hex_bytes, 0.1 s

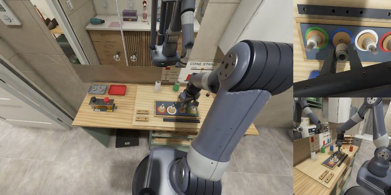R 254 611 398, -1 100 0, -96 -1 -29, 25. Base. Camera 718, 0 80 60, 100 0 0

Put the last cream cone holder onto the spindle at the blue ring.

8067FD87E800800800D35800800800
